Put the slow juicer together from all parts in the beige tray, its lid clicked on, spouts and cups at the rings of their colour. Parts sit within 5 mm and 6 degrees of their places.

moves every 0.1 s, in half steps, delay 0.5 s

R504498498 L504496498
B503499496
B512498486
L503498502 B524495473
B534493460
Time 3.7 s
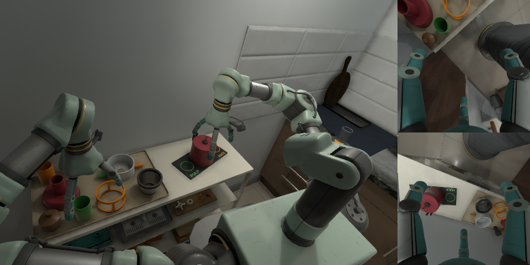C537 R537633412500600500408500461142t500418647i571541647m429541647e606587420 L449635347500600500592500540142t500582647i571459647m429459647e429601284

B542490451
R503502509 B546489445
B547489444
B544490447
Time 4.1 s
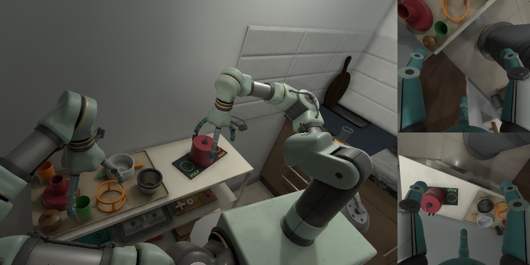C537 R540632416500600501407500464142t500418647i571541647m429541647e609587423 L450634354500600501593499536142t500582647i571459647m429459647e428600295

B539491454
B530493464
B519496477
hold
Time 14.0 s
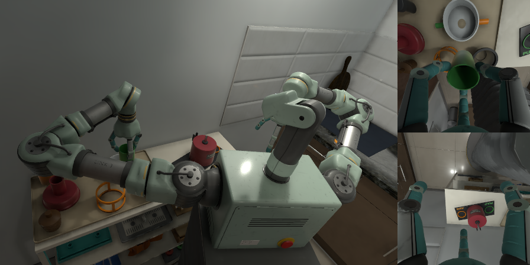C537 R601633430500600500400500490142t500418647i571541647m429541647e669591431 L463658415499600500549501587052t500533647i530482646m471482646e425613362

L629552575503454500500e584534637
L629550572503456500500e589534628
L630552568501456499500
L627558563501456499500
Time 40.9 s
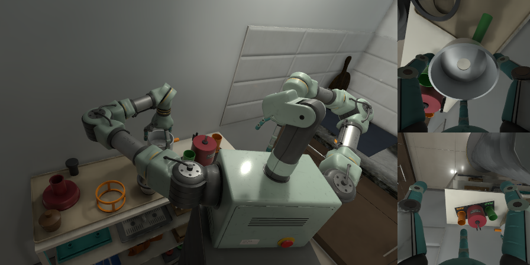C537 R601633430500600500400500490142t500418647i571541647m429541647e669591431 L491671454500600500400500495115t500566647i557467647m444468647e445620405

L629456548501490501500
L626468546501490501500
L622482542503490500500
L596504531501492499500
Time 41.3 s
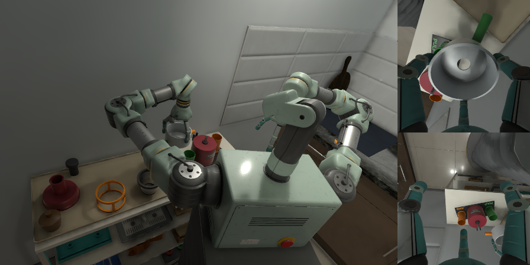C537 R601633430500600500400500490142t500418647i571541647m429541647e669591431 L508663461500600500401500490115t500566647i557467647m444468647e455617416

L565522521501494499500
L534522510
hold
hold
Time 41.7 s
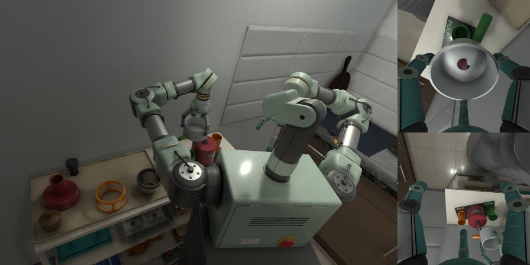C537 R601633430500600500400500490142t500418647i571541647m429541647e669591431 L531656469499600500401499484115t500566647i557467647m444468647e478611429

hold
L498498496
hold
L497500497
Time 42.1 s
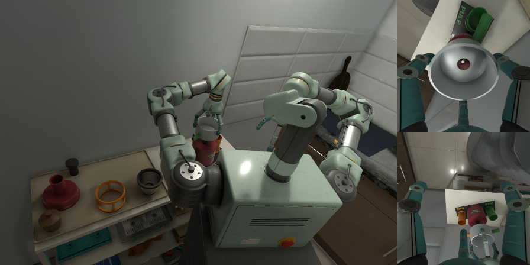C537 R601633430500600500401500490142t500418647i571541647m429541647e669591431 L541659473500600500402500480115t500566647i557467647m444468647e486613433

L499514499
L497528500500498500500
L497542497
L497546497
L497540497
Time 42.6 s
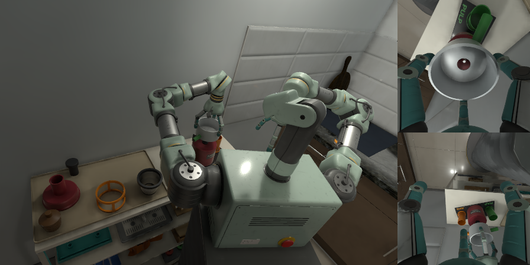C537 R601633430500600500401500490142t500418647i571541647m429541647e669591431 L542659473500600500402500480115t500566647i557467647m444468647e485613433

L500534497
L500526497
L500524497
L500522497
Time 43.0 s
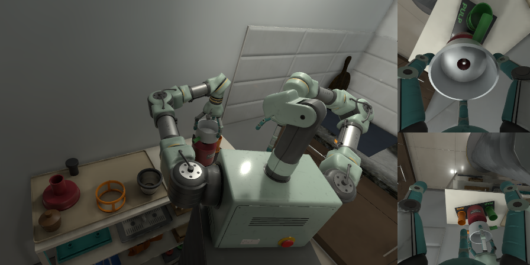C537 R601633430500600500400500490142t500418647i571541647m429541647e669591431 L541664474500600500402500480115t500566647i557467647m444468647e485617433

L500520497
hold
L498506496
hold
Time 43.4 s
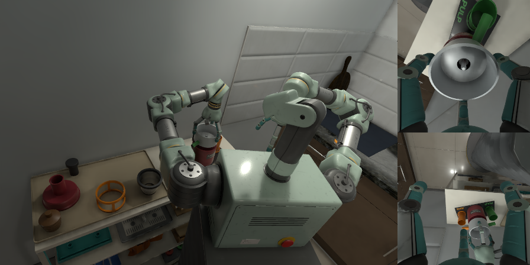C537 R601633430500600500400500490142t500418647i571541647m429541647e669591431 L541670474500600500402500479115t500566647i557467647m444468647e485621433

hold
hold
hold
L499498499t500492501i489506501m511506501
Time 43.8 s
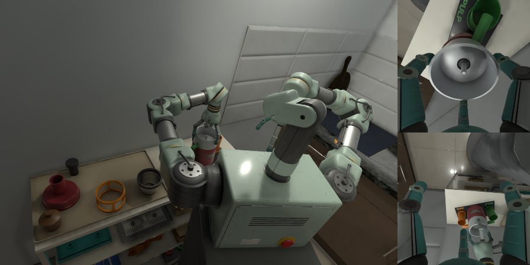C537 R601633430500600500400500490142t500418647i571541647m429541647e669591431 L541673474500600500402500479115t500566647i557467647m444468647e485623432

Lt500501500i500500501m500500501
Lt500502500i501499500m499499500
Lt500503500i502499500m498499500
Lt500503500i503498500m497499500
Lt500507500i507496500m492496500
Li505497500m493496500
hold
Lt500501500
hold
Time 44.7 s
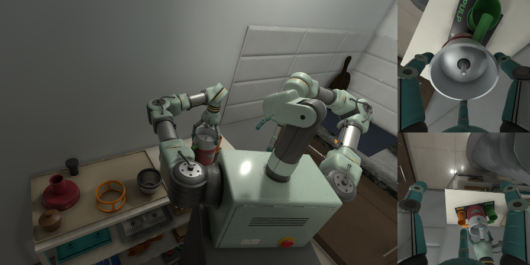C537 R601633430500600500400500490142t500418647i571541647m429541647e669591431 L541673474500600500402500479122t500570647i560465647m442466647e485623432

Lt500499500
hold
hold
hold
hold
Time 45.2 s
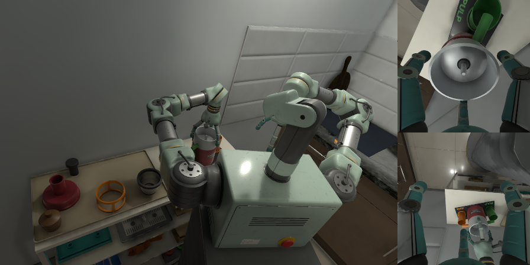C537 R601633430500600500400500490142t500418647i571541647m429541647e669591431 L541674474500600500402500479134t500575647i565462647m435462647e485623432

L496498496
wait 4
L500474497
L497452494t500496500i497501500m503502500
L485430486i497502500m504502500
L469424472i497502500m504502500
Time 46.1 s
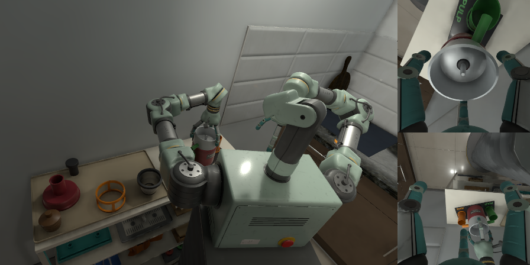C537 R601633430500600500400500490142t500418647i571541647m429541647e669591431 L541674473500600500402500479134t500575647i565462647m435462647e484623432

L440438450t500499501i498502501m503502501
L412458427t500493501i490505502m510506502
L390482413t500500501i498501500m502502500
L380498406t500494501i490505501m510506501
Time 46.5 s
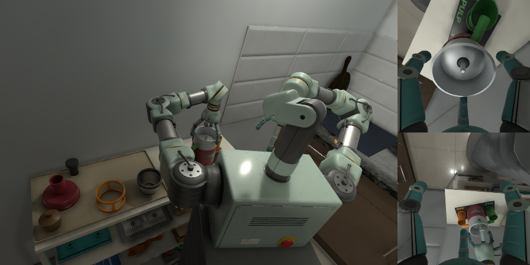C537 R601633430500600500400500490142t500418647i571541647m429541647e669591431 L540668473500600500402500480129t500572647i563464647m437464647e484620432

L377510406t500503499i505498498m495497498
L377520406m495497499
L379524407
L379528407i503498499
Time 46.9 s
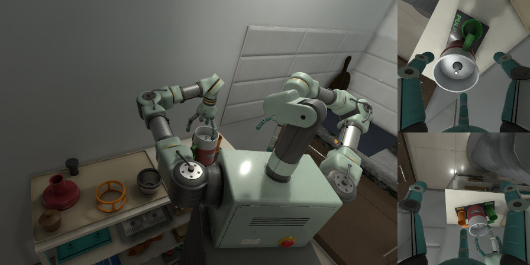C537 R601633430500600500401500490142t500418647i571541647m429541647e669591431 L529661464500600501402500479115t500567648i557467648m444468648e471615427

L379530407
L379532407
L380534409
L381536407
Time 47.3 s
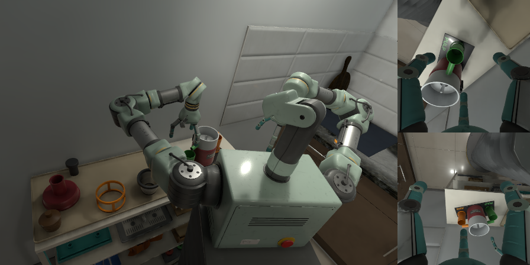C537 R601633430500600500401500490142t500418647i571541647m429541647e669591431 L513663452500600501402500479121t500570647i559466647m441466647e457617417

L384536404
L387536401
L391536400
L392538398
